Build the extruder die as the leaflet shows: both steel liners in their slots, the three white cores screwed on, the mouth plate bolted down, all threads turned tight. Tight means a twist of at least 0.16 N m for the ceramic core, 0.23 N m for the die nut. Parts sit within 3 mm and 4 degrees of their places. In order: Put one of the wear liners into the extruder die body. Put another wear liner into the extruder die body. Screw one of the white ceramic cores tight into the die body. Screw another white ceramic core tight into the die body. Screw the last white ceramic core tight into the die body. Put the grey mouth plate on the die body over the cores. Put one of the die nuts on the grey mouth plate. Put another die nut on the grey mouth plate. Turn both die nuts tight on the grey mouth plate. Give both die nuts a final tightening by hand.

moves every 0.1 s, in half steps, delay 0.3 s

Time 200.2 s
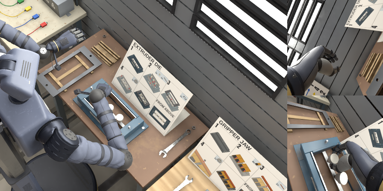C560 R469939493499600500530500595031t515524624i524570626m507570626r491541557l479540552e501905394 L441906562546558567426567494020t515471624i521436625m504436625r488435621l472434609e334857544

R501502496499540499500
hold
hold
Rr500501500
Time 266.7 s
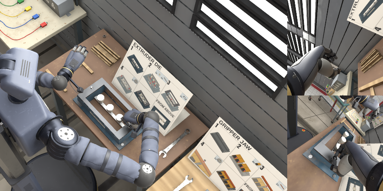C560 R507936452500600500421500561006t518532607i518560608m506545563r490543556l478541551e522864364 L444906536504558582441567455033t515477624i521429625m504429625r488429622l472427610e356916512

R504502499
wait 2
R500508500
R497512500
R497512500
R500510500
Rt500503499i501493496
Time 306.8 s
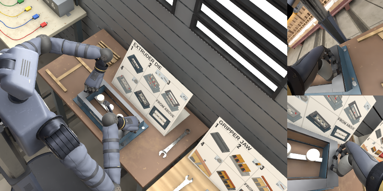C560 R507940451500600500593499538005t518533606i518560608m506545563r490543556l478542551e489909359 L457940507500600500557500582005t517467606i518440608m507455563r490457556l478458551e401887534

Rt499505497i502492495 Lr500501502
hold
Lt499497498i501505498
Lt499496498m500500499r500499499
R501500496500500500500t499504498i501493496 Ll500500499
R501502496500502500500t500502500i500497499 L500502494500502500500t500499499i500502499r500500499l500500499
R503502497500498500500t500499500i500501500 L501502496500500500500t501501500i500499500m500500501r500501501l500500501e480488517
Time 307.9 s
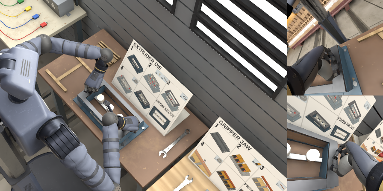C560 R507940451500600500593500537006t518532607i518561608m506545563r490543556l478542551e489909360 L457940506500600500557500582006t518469607i518440608m507455564r490458557l478458552e401886535

R500502500501394501500t500499499i500503500m500499503r500499502l500499501 L500502503500396500500
R501502501501398501500i499502500e565418511 L500502503499398499500t500501499
R503502500503404503500e566422530 L500502503499404499500t500500499
R506502497503412503500i499500500m500500502r500500502l500500501e555442544 L501502501500410500500t500499500i500499500m500501504r500500502l501501502e408506496
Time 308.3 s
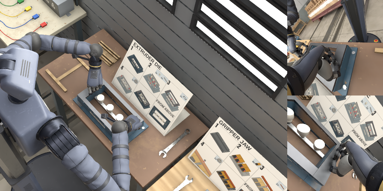C560 R507940452501600499549500587012t518528607i519565608m506545563r490543556l478542551e500892347 L457940506500600501494499600013t518473608i518435608m507455565r490458558l478458553e385888539

R504502499501416501500m500500504r500498503l500500501 L500502500500414500500m500500506l500501503e418520483
R503502500501414501500m500499504r500498503l500500501 L499500499501414499500m499500506r500503504l501502505e426540463
R500504500500410503500t499500500m500499505r500498503l501498503 L499502499501412499500i499500500m499500505r500503504
R500502500500404503500m500500504r500499503l501498504e524522583 L499502499500406500500m500501504r500502504l501501503e453544453
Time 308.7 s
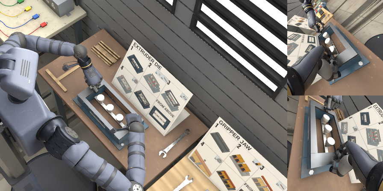C560 R507940452501600500480501598013t518528606i518566608m506544566r490542558l478541552e513874349 L457940507499600500430500571014t518474606i518435608m507455566r490458558l478459553e368891539

R500502500499398501500m500500503l501499503 L500504500501400501500
R500502500500396500500m500500502r500500502 L501504499503396500500l500500502
R500502500500396500500r500500502l500500502 L500502497503394500500r500499501
R500504497499394499500m500500501e513504609 L499502499501394501500r500499501
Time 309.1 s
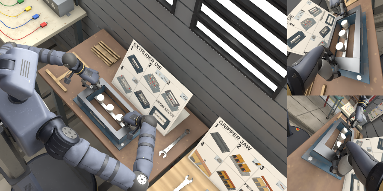C560 R507940452500600500423500564012t518528606i517566608m506543572r490540562l478539555e517877361 L457939508500600499401500512013t518473607i517434608m506456573r490461563l479461558e359901530

R500504497499398499500t500503500i500497500r500501502l500500503 L499502496501398501500t500496500i501504500r500499502
R501502499497432500500t500505500i500495500l501500502 L499502496503432503500t500494500i501505500
R503502497497472500500t500502500i501495500 L500504497503472503500i501505500r500500501
R503504497t500498500i501495500 Li500505500
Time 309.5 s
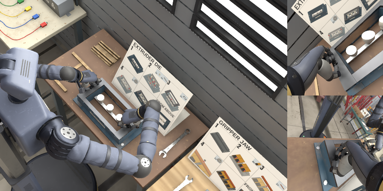C560 R506940452500600501400500491012t517528606i517566608m506543573r490539564l478539558e520879380 L456939508501600499421500438013t518473607i517434608m507457574r490460565l478461560e365916513

R501504499500508497500t500499499i500499499 L501502496501506501500t500501499i500501499
R501504499500544497500t501503499i500498498m500500499r500500499l500500499 L503504497501542501500t500499497i501504497m500500498r500500498l501500498
R503504500500582500500t501508498i501495497m500500497r500500497l500500497 L504504499500582500500t500496497i501506496m500500497r500500497
R504502499501600501500t501509497i501493497e494498432 L504502499500602500500t500495497m500500497l501500497
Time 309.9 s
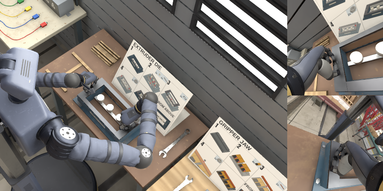C560 R506940452499600500408499460008t517529606i518561608m506543574r490540566l479539559e521879388 L456939508501600500444500417006t518468607i518439608m507457574r490460566l478461560e371920505

R504502499501604501500m500500497r500500497 L503500497500606500500t500494498m500500497r500500497l501500497
R506504497500606500500i502492496m500500497r500500497l501501498 L504502496497604500500t500493497i501508497m500500497r500500497
R504504496500606500500m500500497l501501498 L504502496497604500500m500500497r500500497l500500498
R506504494503600500500m500500497r500500497l501501498 L506500497499600499500t501493497m500500497r500500497l500500498
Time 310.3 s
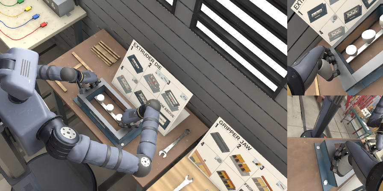C560 R506940453500600500401500510006t517531606i518561608m507543571r490540563l479539557e520879376 L456940508500600501411500455005t518468606i518440607m507457571r490460564l479461558e362913517

R504504493503594500500m500500497r500500497l500500498e487476445 L506502497499594499500
R504504493501590501500e489484460 L506502497499588499500m500500497r500500497l500499498
R503504494501584501500i500491496m500500497r500501497l500500498e480512469 L504502496499584499500
R501504493500582500500e466546477 L504502496497582500500m500500497r499499498l500499498
